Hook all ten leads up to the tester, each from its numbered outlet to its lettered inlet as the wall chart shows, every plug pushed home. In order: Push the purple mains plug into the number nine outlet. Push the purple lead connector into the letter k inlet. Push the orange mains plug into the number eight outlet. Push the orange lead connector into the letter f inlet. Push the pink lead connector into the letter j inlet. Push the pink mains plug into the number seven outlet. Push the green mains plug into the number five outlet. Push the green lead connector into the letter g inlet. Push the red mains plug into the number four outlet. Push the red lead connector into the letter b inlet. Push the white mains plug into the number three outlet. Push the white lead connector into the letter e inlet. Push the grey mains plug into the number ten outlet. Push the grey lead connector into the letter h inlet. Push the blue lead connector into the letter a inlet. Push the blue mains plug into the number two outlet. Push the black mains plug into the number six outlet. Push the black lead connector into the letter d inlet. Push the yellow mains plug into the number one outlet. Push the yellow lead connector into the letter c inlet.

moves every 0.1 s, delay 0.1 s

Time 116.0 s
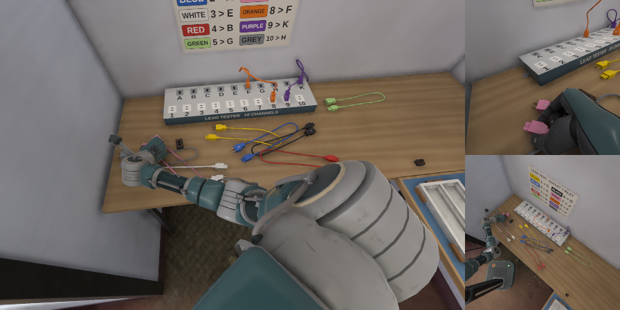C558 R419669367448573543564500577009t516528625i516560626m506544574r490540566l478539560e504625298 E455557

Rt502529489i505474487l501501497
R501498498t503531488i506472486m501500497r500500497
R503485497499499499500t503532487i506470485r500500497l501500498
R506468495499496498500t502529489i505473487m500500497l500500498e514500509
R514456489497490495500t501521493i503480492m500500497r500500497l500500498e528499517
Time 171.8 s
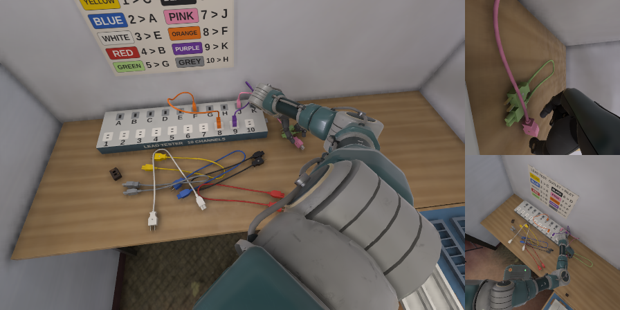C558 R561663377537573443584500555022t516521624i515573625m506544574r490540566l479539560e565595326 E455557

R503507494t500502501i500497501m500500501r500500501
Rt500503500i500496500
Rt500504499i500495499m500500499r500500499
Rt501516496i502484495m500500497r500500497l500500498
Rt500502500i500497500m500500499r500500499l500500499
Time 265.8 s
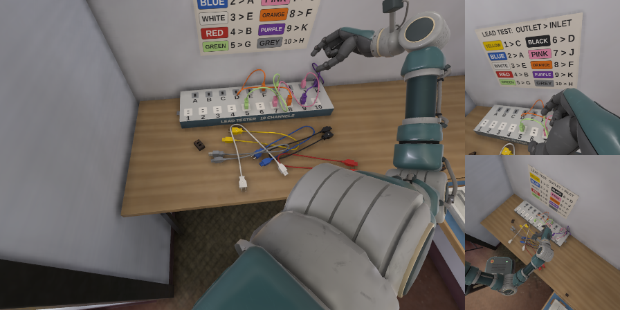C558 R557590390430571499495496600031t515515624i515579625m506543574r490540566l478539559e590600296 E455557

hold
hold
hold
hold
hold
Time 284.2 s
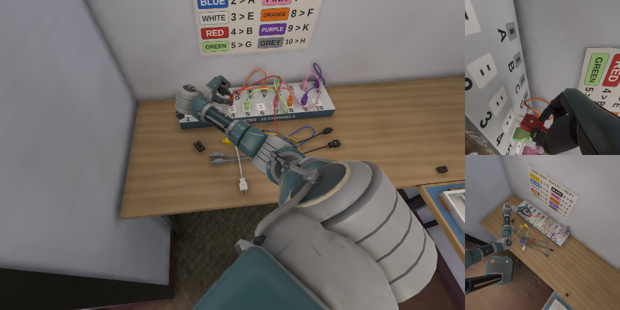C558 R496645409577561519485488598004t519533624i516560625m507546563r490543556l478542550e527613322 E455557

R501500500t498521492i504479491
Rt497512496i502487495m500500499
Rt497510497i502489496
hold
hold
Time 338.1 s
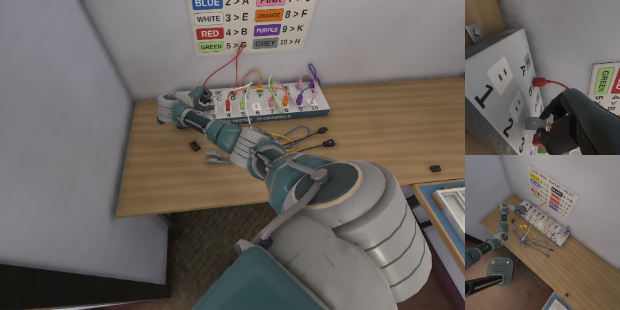C558 R477654409569569521488482598000t511540621i515565625m506545563r490543556l478542551e513609326 E455557

R504515491t508528485i509456477
hold
hold
R503509495498500500500t504514494i504475492
R502504498499500500500t500499500i500499500
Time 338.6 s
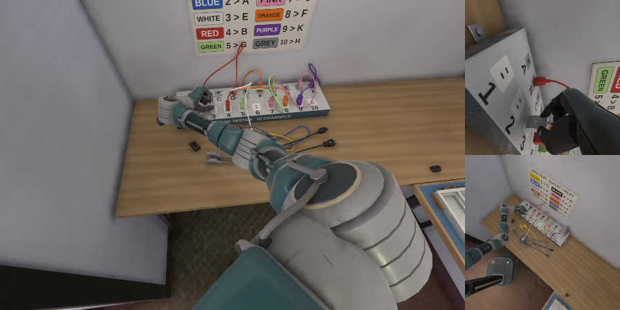C558 R477654408569569522487482597000t511542621i515567626m506545563r490543556l478542551e514609325 E455557

R500500501499500500500i500501500
R499497503t500499500i500502500
R499496503t501500500i500502500
Rt501500499i500503500
Rt502490501i500508500m500499504r500498504l500498502
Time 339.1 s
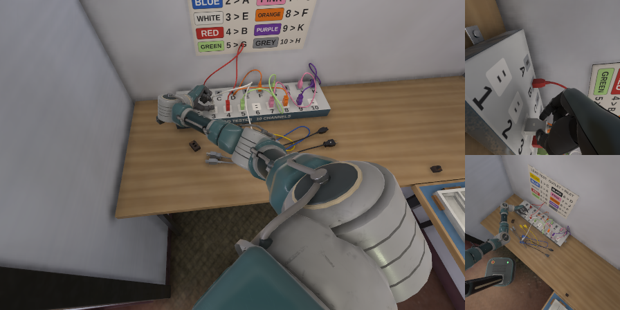C558 R477653408569569522487482598007t510535622i515569626m506545563r490543556l478542551e513609325 E455557

Rt504486501i500505500m500499506r500499503l501497503
Rt505484502i500502500m500500506r500498507l501498506
Rt503492501i500498500m500500506r500500504l500499504
Rt501499501m500500505r500500504l500500503
Rm500499504r500500502l500500502
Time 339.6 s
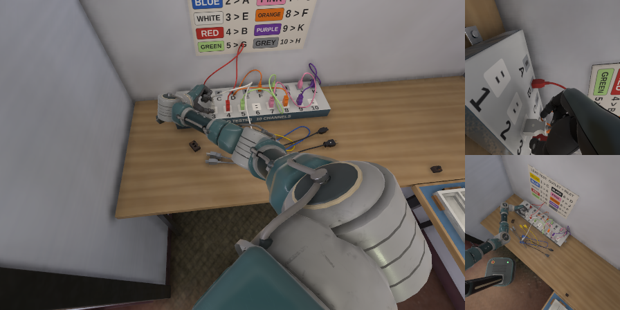C558 R477653408569570522487482598024t515519624i515573626m506544571r490541562l479539557e513609325 E455557

R501498498m500500502
Rm500500502r500500502l500500502
Rr500500502
hold
Rr500499501
hold
R496493497501500501500t500495500i500505500
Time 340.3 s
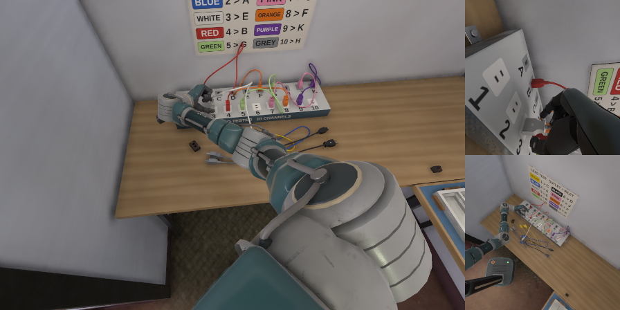C558 R477653408569569522487482598021t515521624i515573626m507543574r490541566l478539559e514609325 E455557

R489482494500500502500
R485472489500499506500
R487468484499498511500
R493469480498496517500
R499470477497494521500
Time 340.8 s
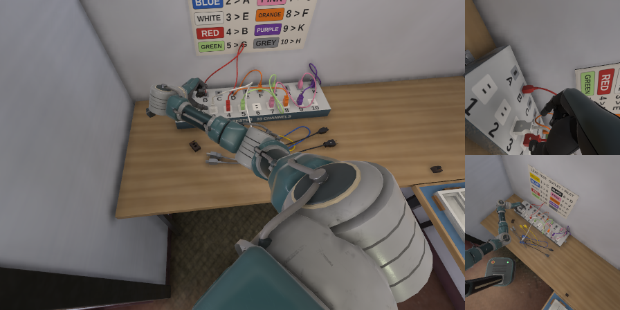C558 R471642404560577522487482598029t515517624i515578626m506544575r490540566l478539559e516609325 E455557

R506471472496491522500
R513473468495488520500e551507492
R520477463494484517500
R525482460494481515500
R528488458493479513500
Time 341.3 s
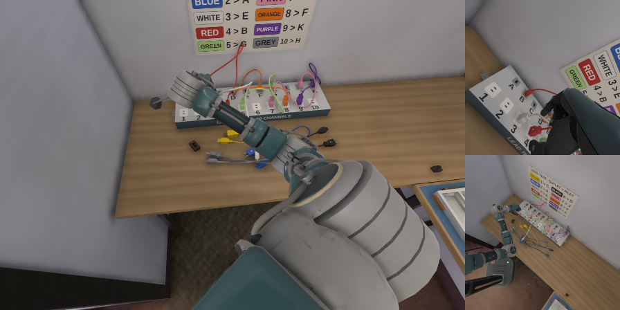C558 R475630388524594522473484595029t515517624i515578626m506544575r490540566l478539559e539613322 E455557

R529494459492478512500
R529502465491477511500
R529509471490476510500
R528514478489476509500
R526517484489476509500
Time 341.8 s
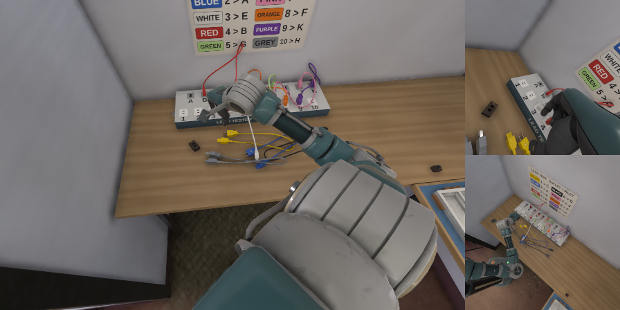C558 R489630371497599511439490579029t515517624i515578626m506544575r490540566l478539559e572607309 E455557

R526518489488477508500
R526518491488477507500
R525518492487477506500
R523519493487477505500
R522519497487476504500
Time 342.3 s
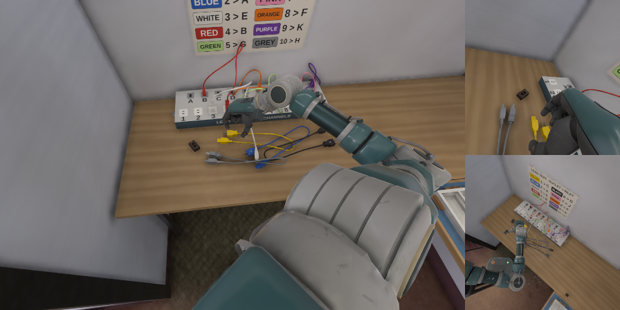C558 R502640365486598485413495550029t515517624i515578626m506544575r490540566l478539559e588596303 E455557

R521520502487476503500
R520520510487476502500
R518520516487477501500
R517518519488478500500
R515517518489480499500
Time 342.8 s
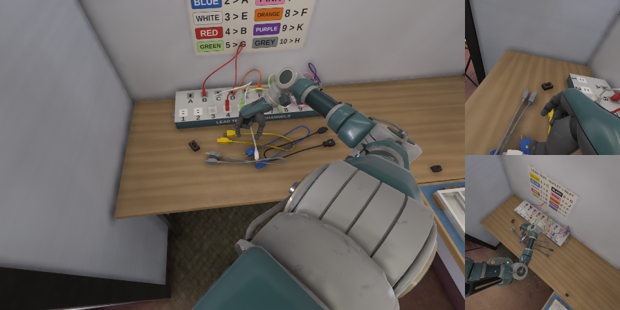C558 R513650369494590458401498511029t515517624i515578626m506544575r490540566l478539559e579595316 E455557

R514515516490482499500
R510509510493487499500
hold
hold
R501499498501500499500
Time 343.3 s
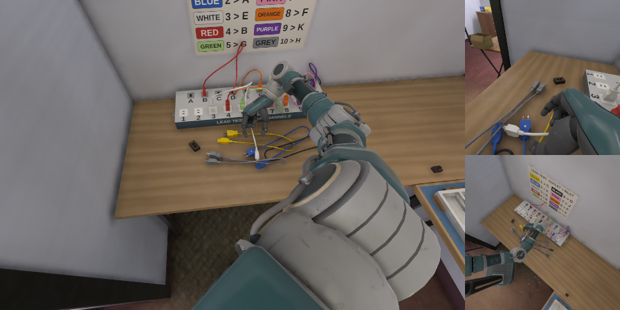C558 R519655374505584446401499489029t515517624i515578626m506544575r490540566l478539559e559595329 E455557

hold
R499500498t500503500i500498500
R501506491499501500500t500506500i500494500
R503514482498502500500t500506500
R505520476497502499500t500505500i500493500
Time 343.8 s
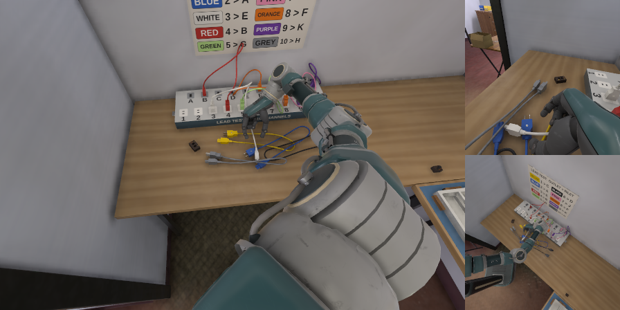C558 R519656372506584446401500489023t515520624i515574626m506544575r490540566l478539559e560595329 E455557

R505520475496502499500t500504500i500494500
R503518479497502500500t500504500
R501516483t501505499i501493498m500500499
R500510489t500499500i500499500m499500500
Rt500503499i500496499
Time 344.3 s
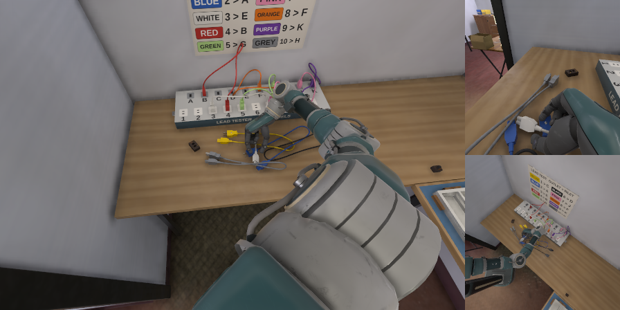C558 R521665363504581442400499492012t515527624i516565625m507544574r490540566l478539559e565600323 E455557

Rt501511498i501490498m500500498r500500498l501500498
Rt502520494i502483494m500500497r500500497
Rt500498501i499505501m500500501r500500501l500500501
R501502498i498513503m500500502l500500502
R500500498500500499500t498487503i497517504
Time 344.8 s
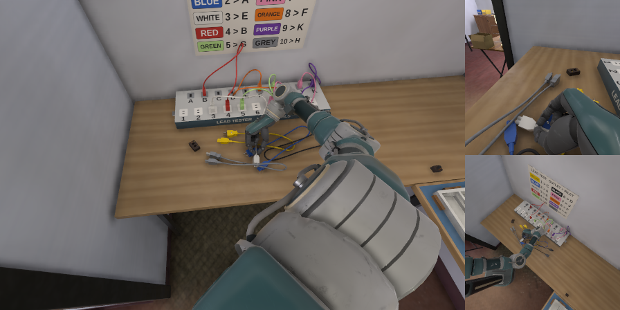C558 R521666362504581442400500492000t516535622i517556622m506543573r490540565l479539559e565601322 E455557

Rt499494501i497515503
Rt500498500i499505501
Ri500499500
Ri501496499
hold
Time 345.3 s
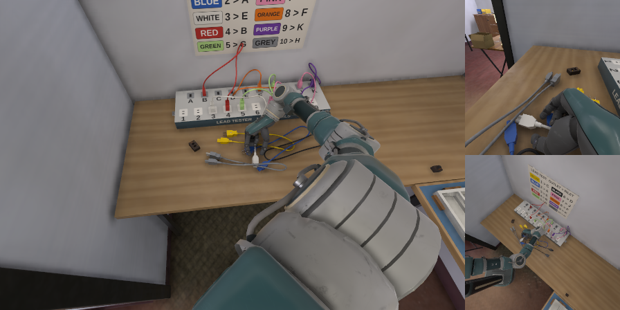C558 R521667362505581442400500492015t515526624i515570626m506544574r490540566l479539560e565601322 E455557

Rt500501500i500497500
R501500496500502504500t500504500i500496500
R501502492500504510500i500496500
R501503489501506513500t500504500i500494500
R501504489501507514500t500504500i500495500
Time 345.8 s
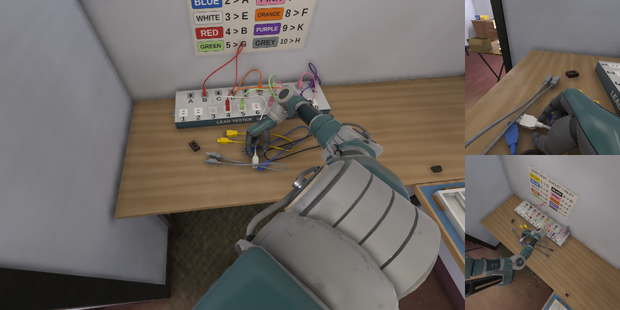C558 R521667360496581442400492496009t515530624i515565625m506543574r490540566l479539560e566602320 E455557

R502504489501507514500i501495500
R501504490501506514500t500504500i501494500
R501504491501504510500t499503500
R500503494500502504500i500495500
Rt499502500i501493498r500500499
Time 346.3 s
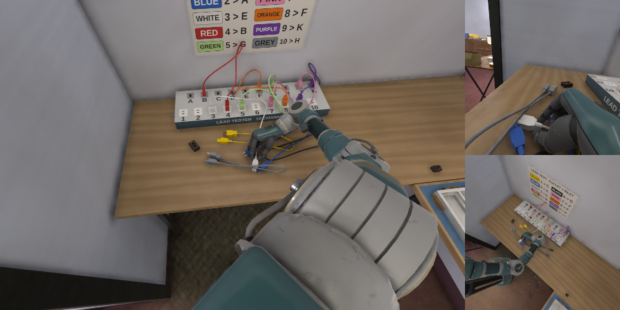C558 R521668357473579445405471506000t517537623i516559626m506543574r490540566l479539560e570606313 E455557

Rt499504499i501490497m500500498r500500498l500500498
Rt499505499i502490497m500500497r500500497
R500499499500500500500t499506498i502490497m500500497r500500497l500500497
Rt499507498i502489497m500500497r500500497
Rt499509497i501488496m500500497l500501498
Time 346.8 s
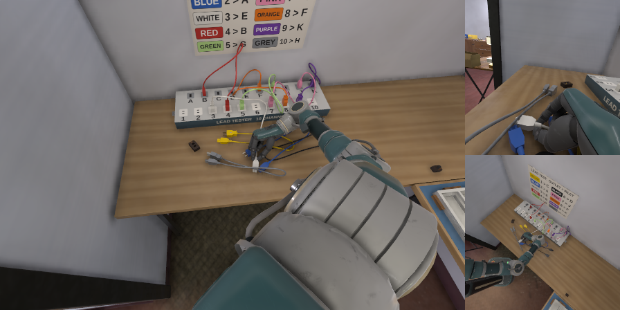C558 R521668357472578444405471506000t517537624i517555626m506544571r491540563l479539557e570606313 E455557

Rt500511497i502487495m500500497r499501498l500501498
Rt500512496i503486494m500500497r499501498
Rt500511496i502488495m500500499
Rt499502498i500498498m500500502r500500501l501500501
Rt499489501i497515501m500500505r500499504l500500502
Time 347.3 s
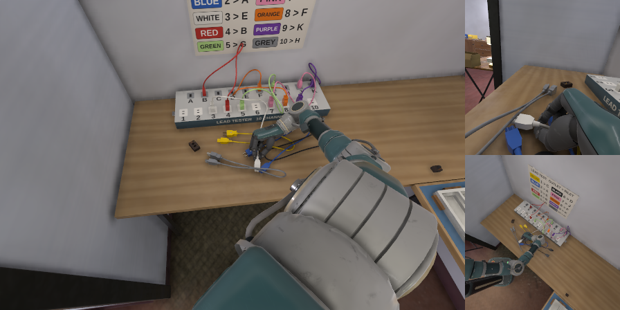C558 R521668357472578444405471506000t516541623i518549624m506544568r490541561l478540555e570606313 E455557

Rt500484502i498519502m500500506r500499505l500500503
Rm500499503r500499503
R500500498t499487502m500500502r500500502l500500502
Rt498488501
Rt497488501
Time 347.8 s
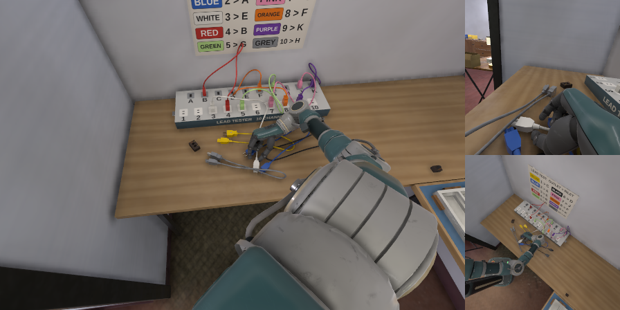C558 R521668357472578444405471506010t517531624i515568626m506543574r490540565l478540558e570606313 E455557

Rt497487501l501499501
Rt496487502
hold
Rt495487502
R500503495499501496500
R497504489498502488500
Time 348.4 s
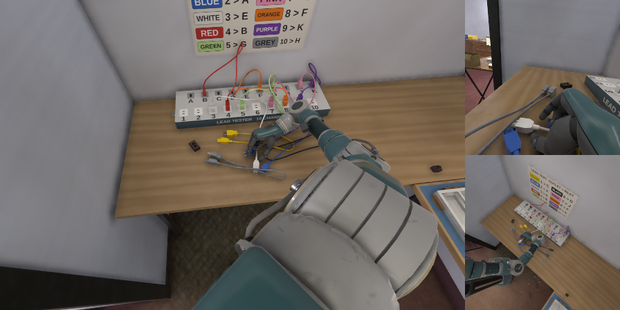C558 R520668357472578444405471506014t517527624i515568626m506544574r490540566l479539559e570606313 E455557

R495505483498503482500t495487501
R495505481498504480500
R496504484498504483500t496489501
R498503490499503491500
Rt497495501
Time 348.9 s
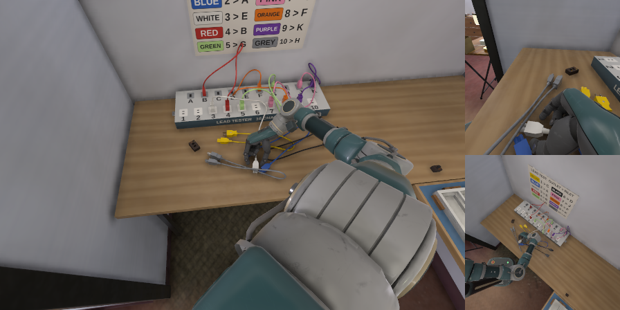C558 R519668352492582443401499512023t514518625i515568626m506544574r490540566l479539559e578602310 E455557

Rt498498500
Rt499500500
Rt499501500
R501502496500498500500t501507500i500494500
R503502493503495499500t501508500
R504502493504494499500t501508499i500494499
R502502494502496500500t500508499i500493500
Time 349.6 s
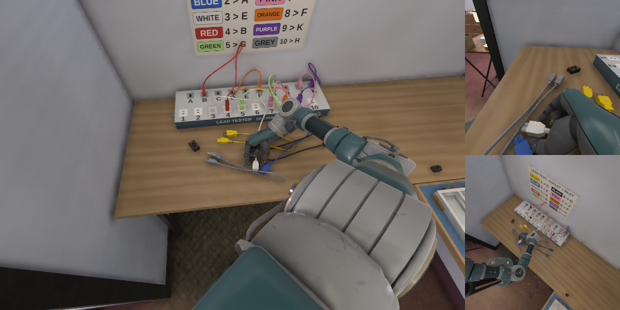C558 R519668351495583445400500510017t515522625i515565626m506544574r490540566l479539559e579601310 E455557

Rt500507499
Rt500505500i501495500
Rt500505499i501495498
Rt501515496i503485494m500500498r500500498l500500498
Rt501525491i504476489m500500497r500500497
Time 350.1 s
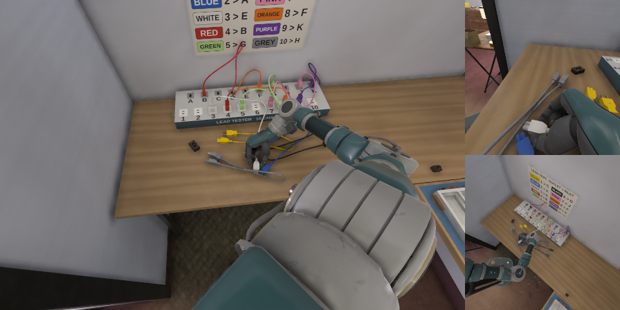C558 R520669350497584446400500506010t516527625i516559626m506544574r490540566l479539559e579601310 E455557

Rt502529489i505474488l501500497
R500501498t502529489i504473487m500500497r500500497
Rm500500497r500500497l501501498
Rm500500497l500500498
Rm500500497r500500497l500500498
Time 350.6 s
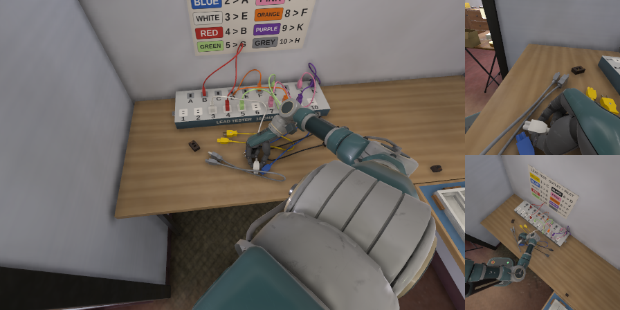C558 R520669350497584446400500506007t516529624i516558625m506544570r490540562l479539556e579601310 E455557

Rm500500497l500500498
hold
Rm500500497r500501497l500501498
R500495498501500500500t503532487i506469484m500500497l500501498
R499483497t503533486i506468483
R496472495502500500500t503530488i506470485m500501498r500501499l500501499
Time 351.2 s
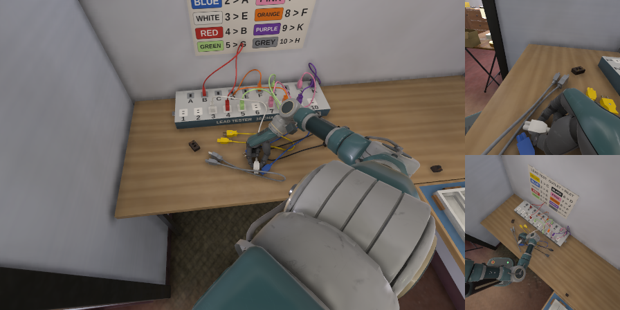C558 R520668350497584446400500506007t516529624i516558625m507544564r490541557l478541552e580600309 E455557

R491465490505500500500t502523492i504478490m500501498r500501499l500501499
R486462484509500499500t501515496i503485495
R480460479511500499500r499501499
R477459476513500499500i501484494r499502499e520481488
R475459475514500499500
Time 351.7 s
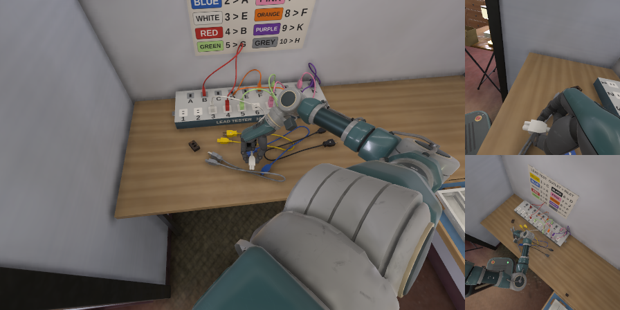C558 R513649344498591458400500506008t515528624i517559626m507545562r490542556l478542551e589592305 E455557

R479466479512500500500
R488481488t502520494i503481493
Rt502519494i503482493
Rt502516495i503484494
hold
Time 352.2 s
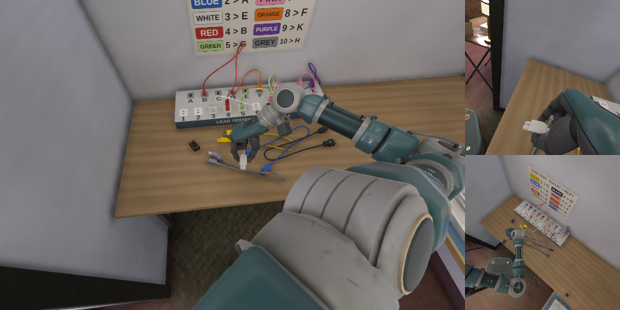C558 R507638338498596471400500506008t515528624i516559626m507545562r490543556l478542551e595587302 E455557

hold
hold
B500498500
B502492500
B504482500
